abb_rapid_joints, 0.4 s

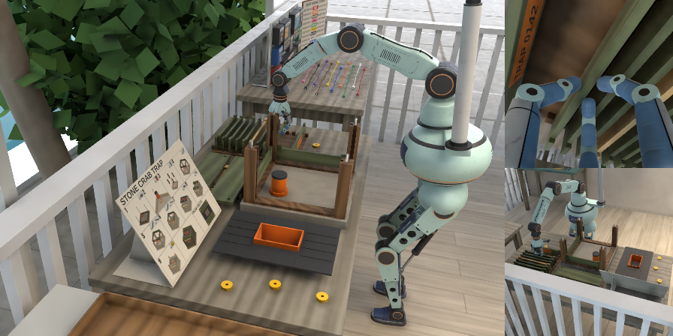R joints 8 59 66 1 48 -8, 612 -86 77, 0 0 -100, 100 0 0, 23, tips 0 -20 147, 17 10 146, -17 10 147. Torso joints 287. Base. Camera 206 1875 951, 23 -85 -47, -96 -27 3
MoveAbsJ [7.5,58.9,66.1,0.9,47.9,-8.0], vmax, fine, tool0;
g_MoveTo 23.4;
Set_thumb [0.0,-19.6,146.9];
Set_index [17.0,10.0,146.5];
Set_middle [-17.3,9.6,146.5];
Set_torso [287.4];
Set_base [0.0,0.0,0.0];

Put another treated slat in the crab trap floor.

MoveAbsJ [7.5,60.2,65.7,0.9,46.9,-7.9], vmax, fine, tool0;
g_MoveTo 23.2;
Set_thumb [0.0,-19.4,146.8];
Set_index [17.0,10.3,146.9];
Set_middle [-17.4,9.6,146.5];
Set_base [0.0,0.1,0.0];
